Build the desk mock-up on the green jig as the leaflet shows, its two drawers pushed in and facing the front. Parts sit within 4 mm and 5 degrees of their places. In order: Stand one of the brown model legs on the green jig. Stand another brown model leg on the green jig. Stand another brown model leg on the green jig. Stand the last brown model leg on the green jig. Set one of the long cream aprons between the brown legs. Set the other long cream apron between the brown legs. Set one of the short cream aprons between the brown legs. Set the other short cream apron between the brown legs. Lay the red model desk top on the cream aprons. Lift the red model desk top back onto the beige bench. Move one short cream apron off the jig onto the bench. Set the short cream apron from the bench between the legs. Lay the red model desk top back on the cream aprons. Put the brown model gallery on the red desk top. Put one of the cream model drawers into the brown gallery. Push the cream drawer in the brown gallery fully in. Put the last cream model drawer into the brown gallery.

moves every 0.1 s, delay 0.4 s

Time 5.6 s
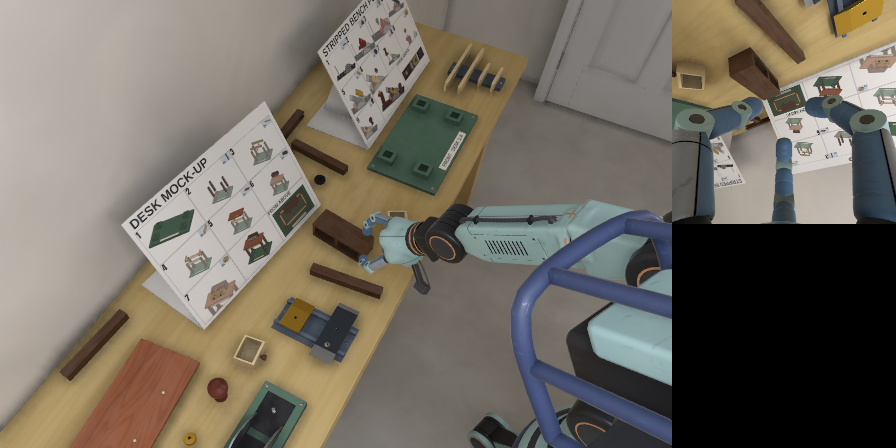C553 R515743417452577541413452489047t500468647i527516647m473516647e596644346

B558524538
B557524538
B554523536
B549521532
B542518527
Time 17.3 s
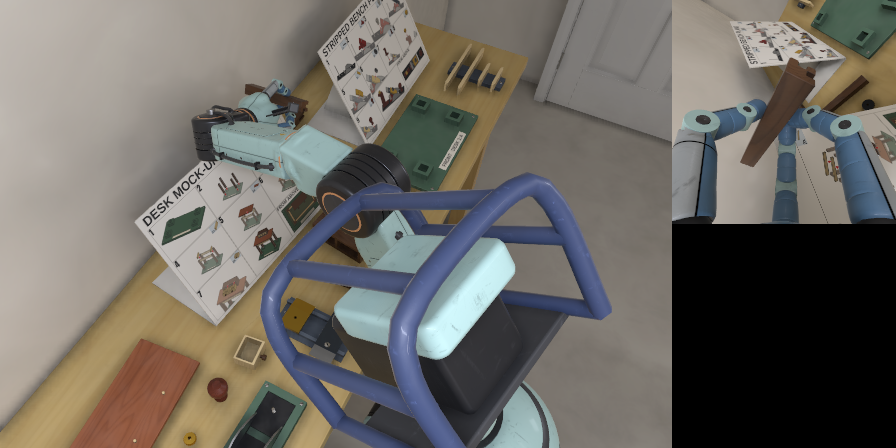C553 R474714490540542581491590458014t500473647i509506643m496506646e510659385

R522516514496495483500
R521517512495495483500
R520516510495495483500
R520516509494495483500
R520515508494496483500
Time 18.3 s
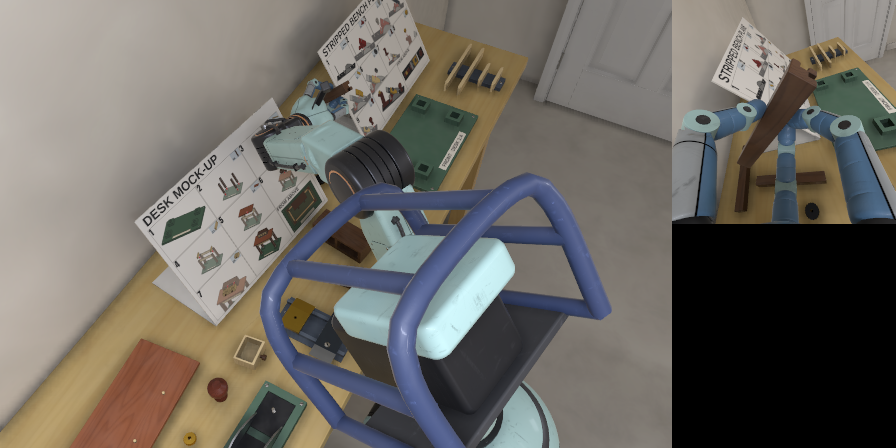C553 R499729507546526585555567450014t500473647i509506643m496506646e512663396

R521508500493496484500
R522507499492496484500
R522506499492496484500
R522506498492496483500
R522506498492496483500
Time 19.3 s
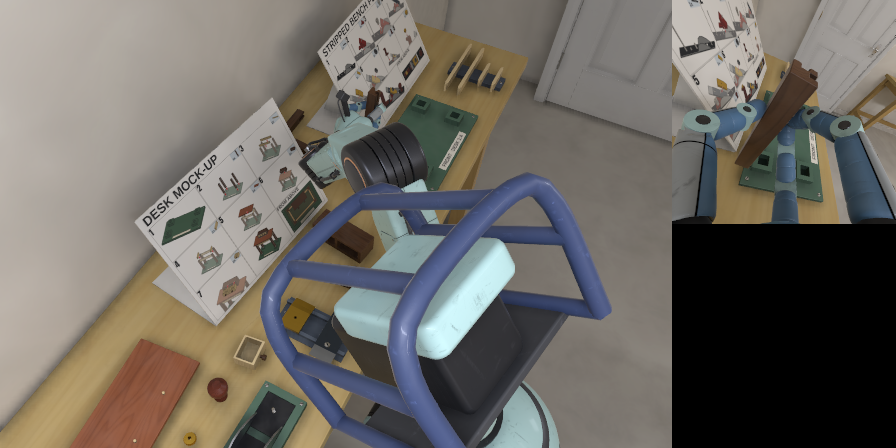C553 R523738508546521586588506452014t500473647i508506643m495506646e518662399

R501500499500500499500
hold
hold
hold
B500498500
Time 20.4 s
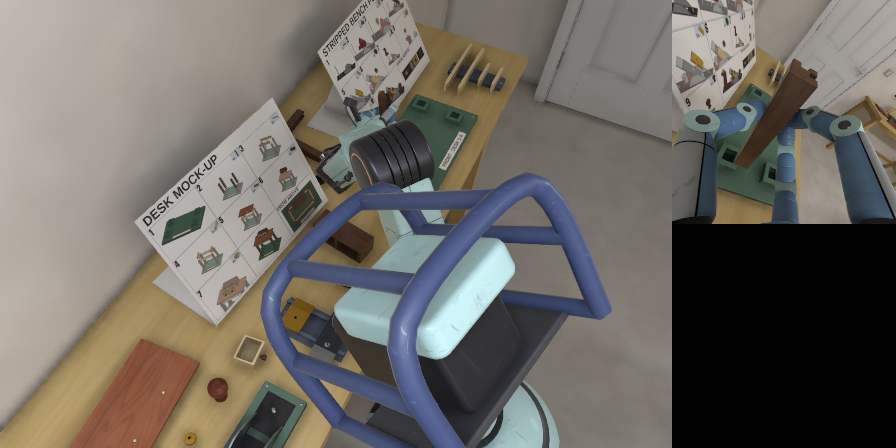C553 R529739509546519587589490455014t500473647i508506643m495506646e521662402

B500470500
B500468500
B500466500
B500465500
B500463500
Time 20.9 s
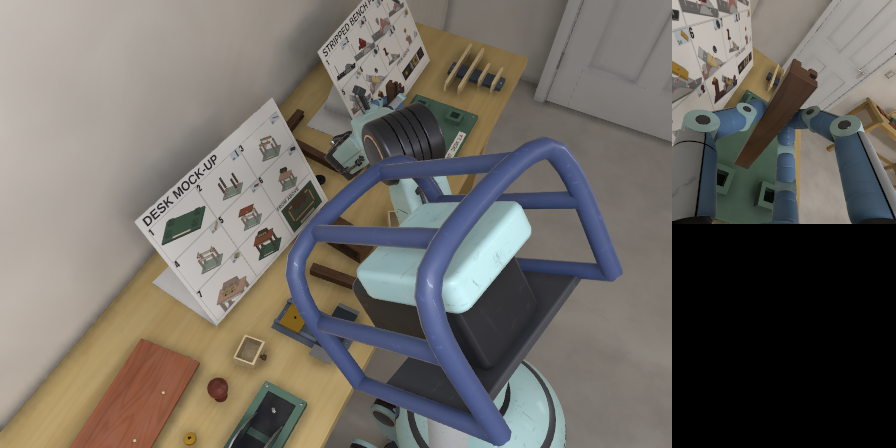C553 R536739521546519587589490455014t500473647i508506643m495506646e527662413

B500462500
B500462500
B500463500
B501464500
B501467500
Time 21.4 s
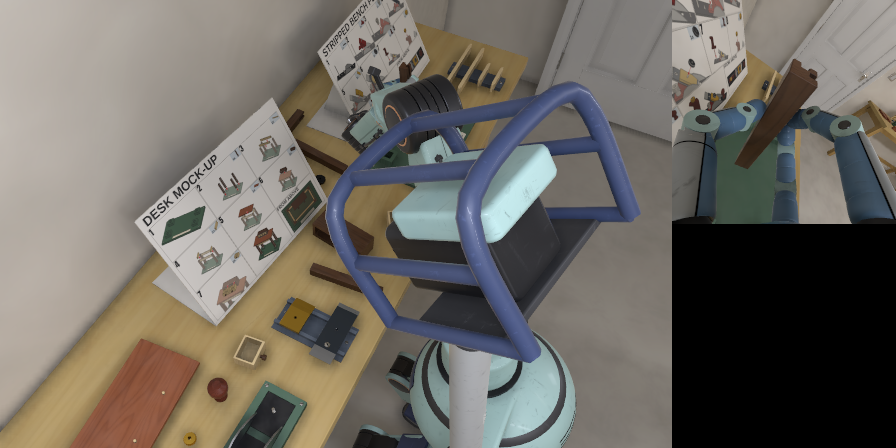C553 R545739537546519587589490455014t500473647i508506643m495506646e537662431

B500469500
Rm503490496 B500472500
B500474500
B500477500
B500481500
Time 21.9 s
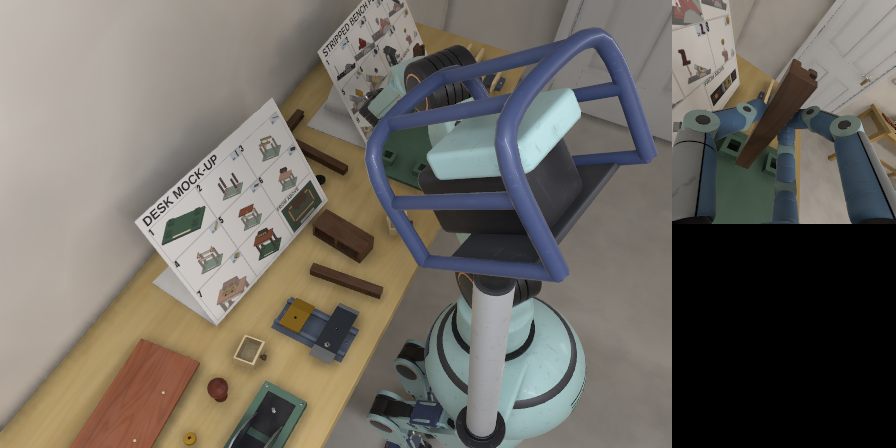C553 R554739556546519587589490455014t500473647i508506643m495506646e545662448

B500486500
B500490500
B500495500
hold
hold
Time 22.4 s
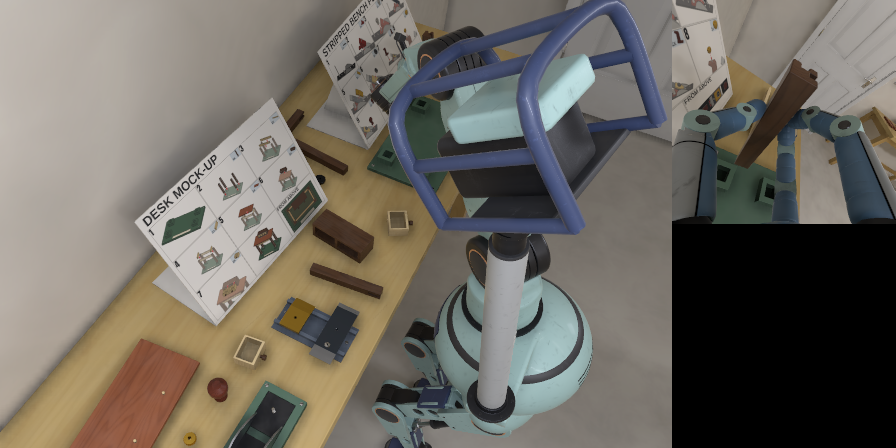C553 R560739566546519587589490455014t500473647i508506643m495506646e551662458

R499509500
R499519501
R498523501i499495498
R498520500
R499512499
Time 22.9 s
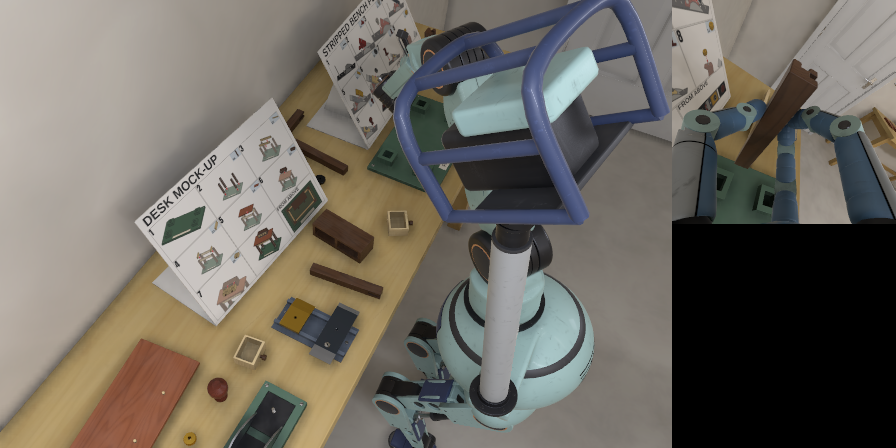C553 R560741567546519587589490455014t500473647i508506643m495506646e551662460

R501504500499499500500
R501500500
R500500500500500500500
hold
R500500500
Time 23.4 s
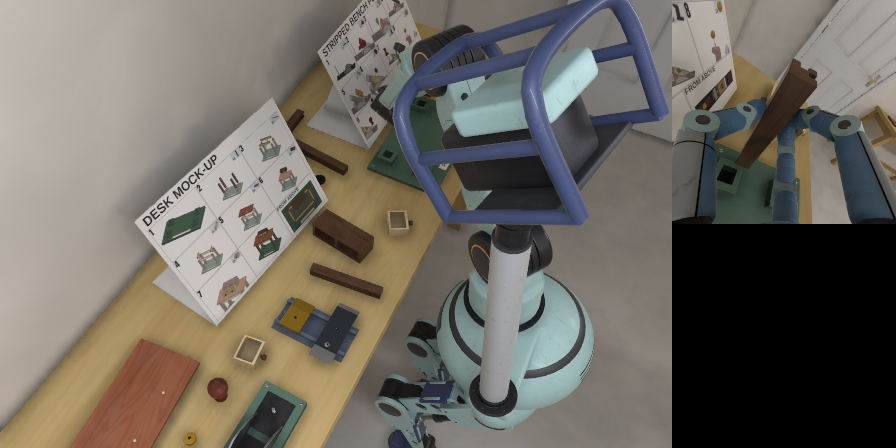C553 R560749567546519587589490455014t500473647i509506643m495506646e549667464

hold
hold
R500500501498500501500
R499501501495499502500
R499501501494499502500
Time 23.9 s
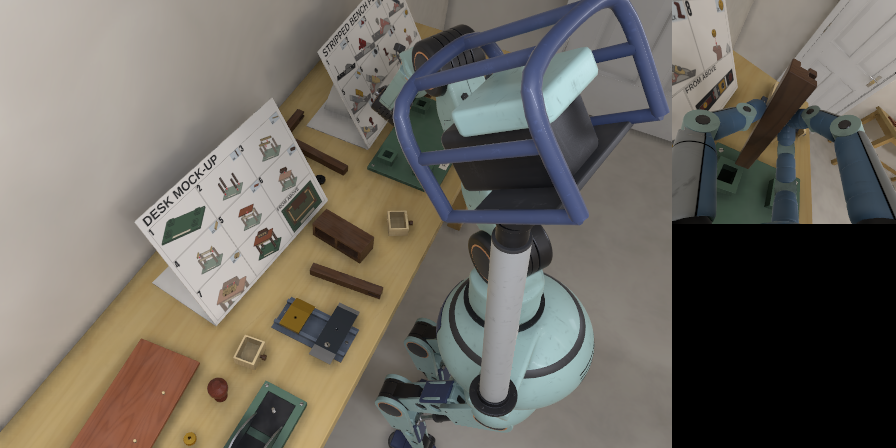C553 R560749567545520587589490456014t500473647i509506643m495506646e549667464

R499501501494499502500
R498501501494499503500
R498501501495500503500
R499501501495500503500
R499501501494499503500
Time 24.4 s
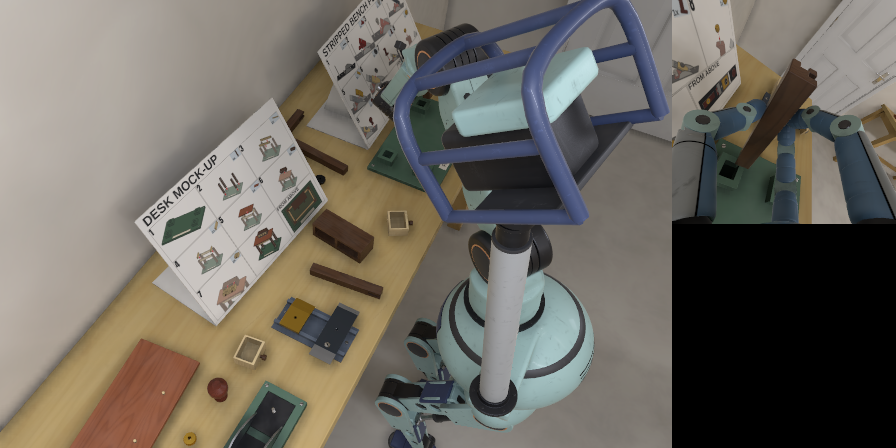C553 R560750567544527586590489457014t500473647i509506643m495506646e550665463

R499501501494499503500
R499501501495499502500
R499503502497499501500
R499504503
R499505504
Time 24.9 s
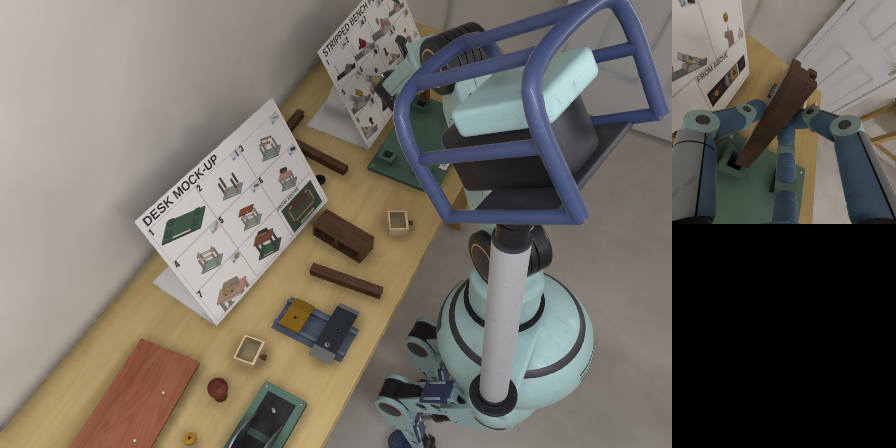C553 R559751568541538583591489460014t500473647i509506643m495506646e552663461

R499505504
R499504504
R499504503
R501504498504500502500
R502503492509500503500
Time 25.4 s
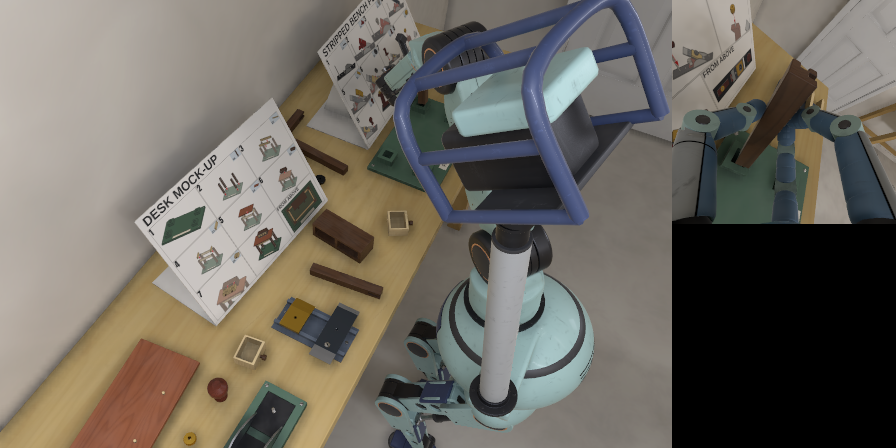C553 R558753570540542582591489461014t500473647i509506643m495506646e552664462

R503503488512500503500
R503504487512500503500
R503505489510500503500
R503504491508500503500
R502503495505500502500
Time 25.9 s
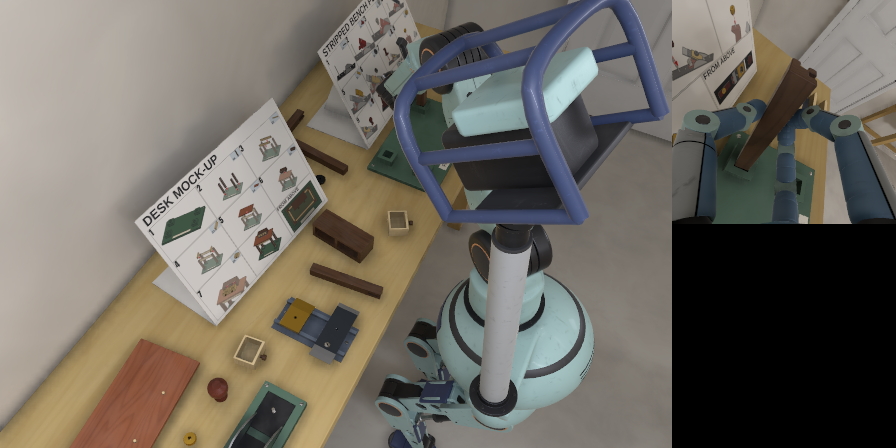C553 R559755568539534586592496460014t500473647i509506643m495506646e551665463

R501501498
hold
hold
R500502500
R500505499
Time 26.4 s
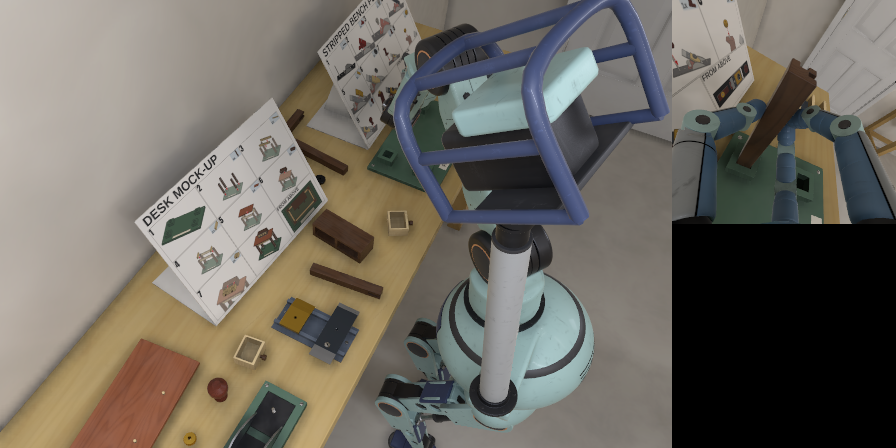C553 R560756564537525589592505460014t500473647i509506643m495506646e550666465

R500506499
R500505499t500509497i499497499m503494498
Rt500503499i500499500m501498499
R500501500t500499500i501500500m499500500
Rt500497500i503501500m497501500
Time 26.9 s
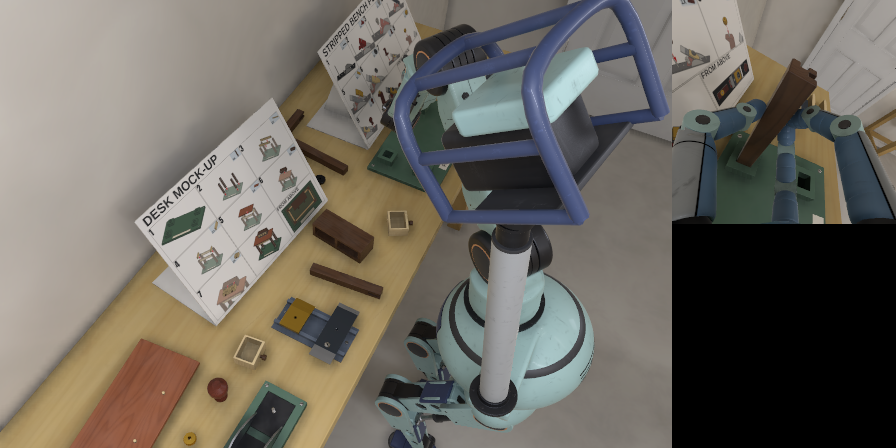C553 R560758563537525589592505460014t500473647i509506643m495506646e549667465

Rt500495500i505502500m495502500
Rt500489499i516509502m476511499
Rt500492500i515508503m478510500
Rt500499500i512507503m484507501
Rt500506500
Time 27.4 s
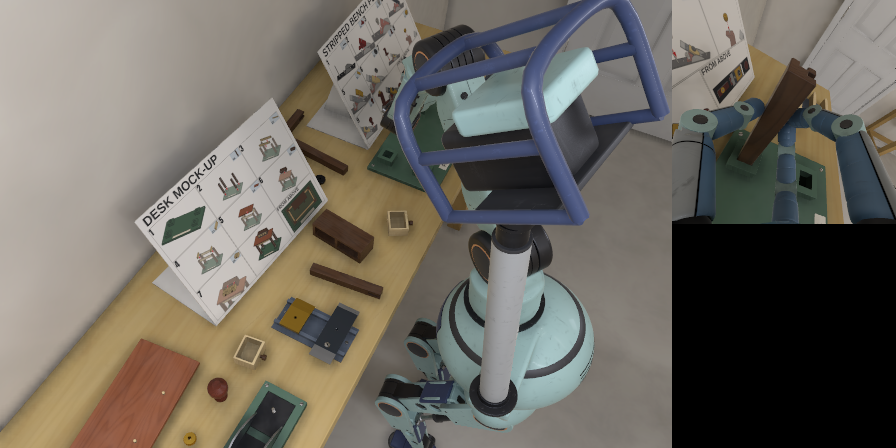C553 R560758563537525589592505460023t500468647i512507643m492508646e549668466

hold
hold
Ri501500500
Rt500501500
R500500499
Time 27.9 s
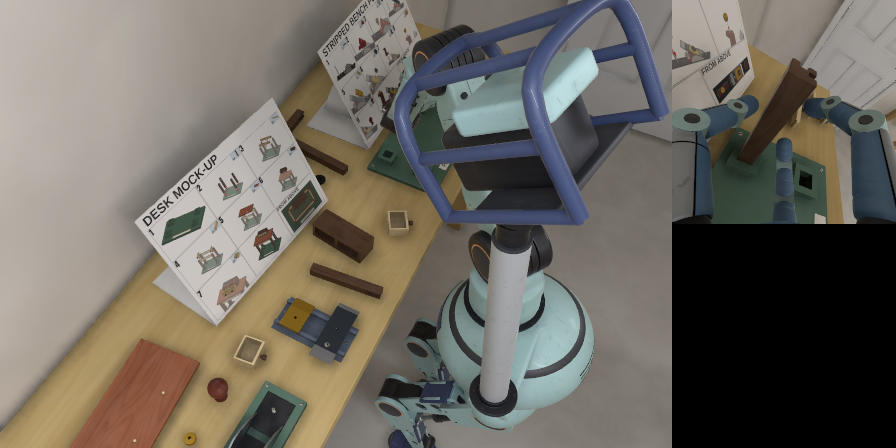C553 R560758563537525589592505460048t500466647i527515647m472516647e549668466

R498499496
R496497491t500499500i501501500m499500500
R493495485500501501500
R490493480500502503500i501501500
R489492482498503506500
R488492487496504510500
R488492492495505514500
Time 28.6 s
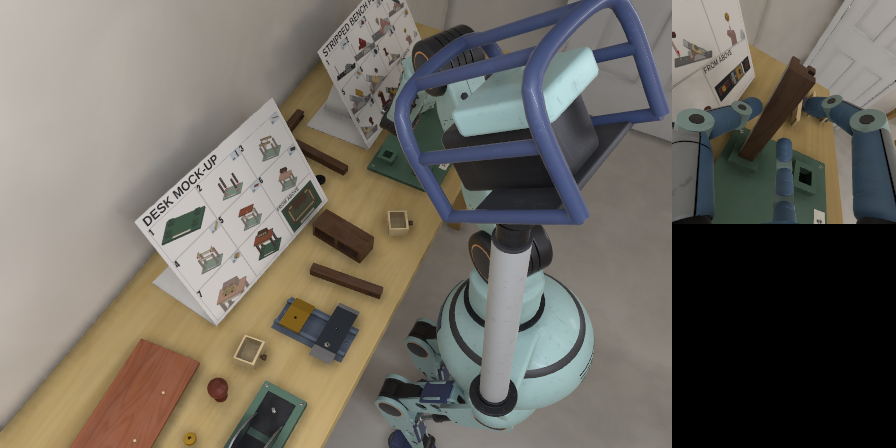C553 R559758561537525589592505460049t500468647i528516647m472516647e548666463

R488491496494506516500
R488491499494507516500
R488490502495507516500
R488490505495507517500
R489490506496507517500
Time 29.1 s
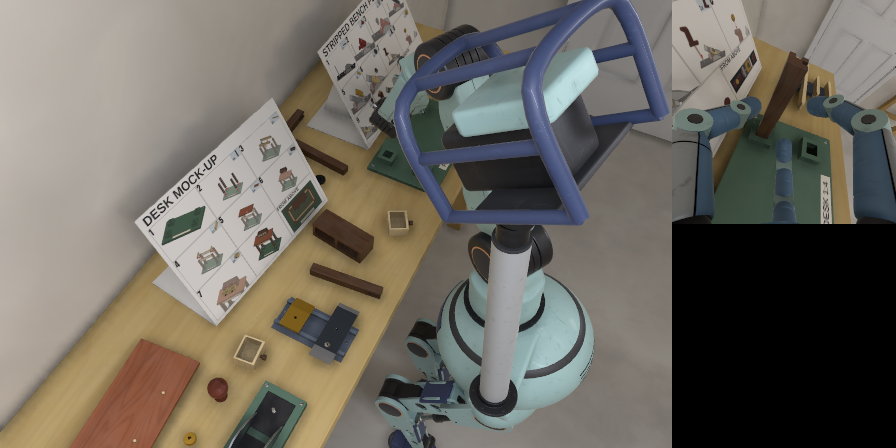C553 R552753553538539584585521452050t500467647i528517647m471516647e550659453

R489489507497508516500
R489489508497509516500
R490489508497509515500
R491488508498509515500
R492487509498510515500
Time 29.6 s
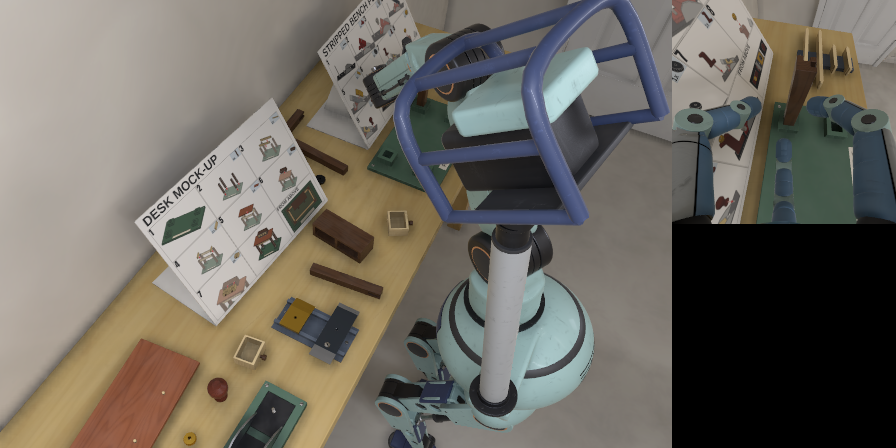C553 R546749554534556576570539440050t500467647i528517647m471516647e553656449

R492485510498512515500
R492484510498512514500
R493484510498512513500
R495484512497512513500
R497484513496512513500
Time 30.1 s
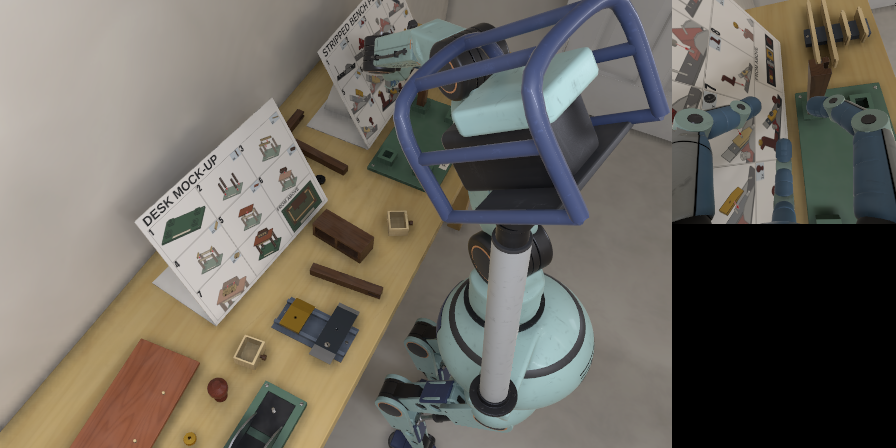C553 R540742559530568567544552427050t500467647i528517647m471516647e554655450

R500485514495512513500
R504488513494512512500
R508490513493512512500
R512494512492511511500
R516497509492511511500
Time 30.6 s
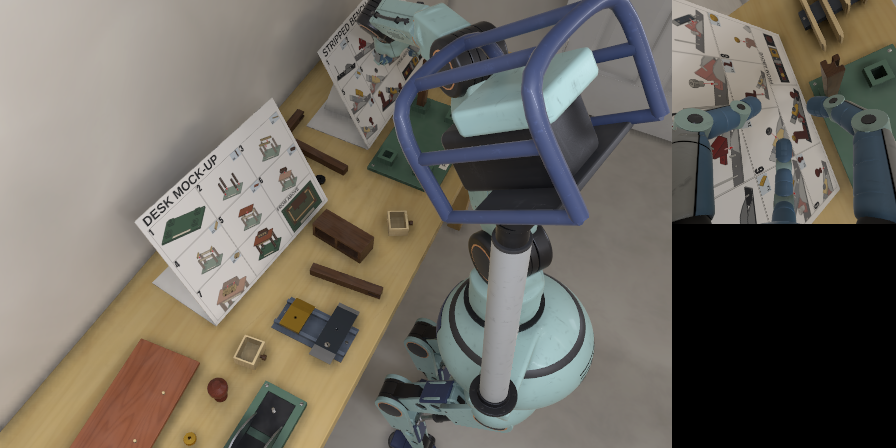C553 R537734564525579556512554417050t500467647i528517647m471516647e555658455

R518500507491511511500
R520503504490511511500
R520505502489511510500
R520507499488510508500
R519510497486509508500
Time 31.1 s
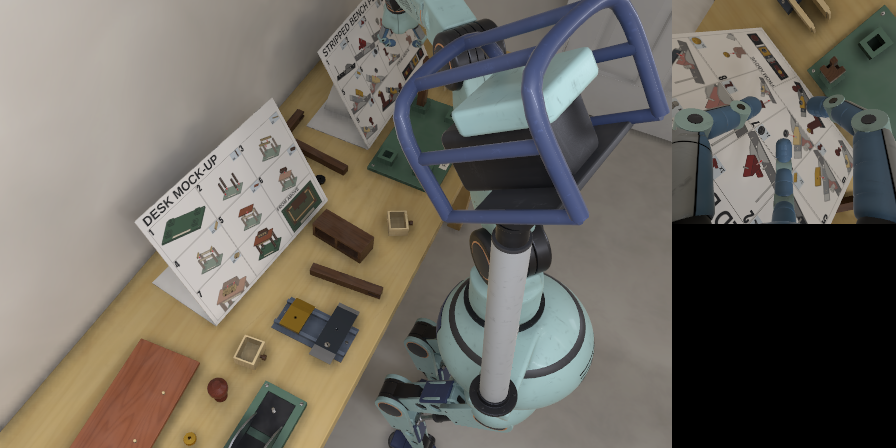C553 R544731570516592536480539410050t500467647i528517647m471516647e558663465

R519512495486508508500
R518513495487507507500
R513511495490505504500
R508508497494504502500
R504504498497502501500
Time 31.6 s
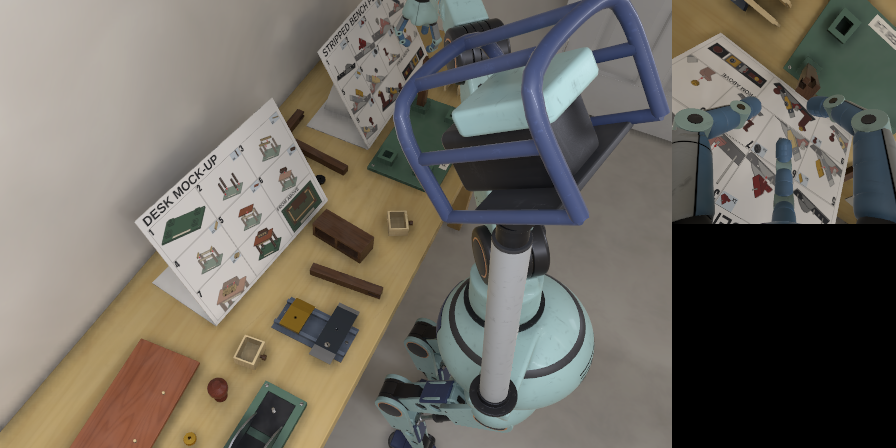C553 R554735569505599511458512410050t500467647i528517647m471516647e565671476

hold
hold
hold
R500503501
R500508501
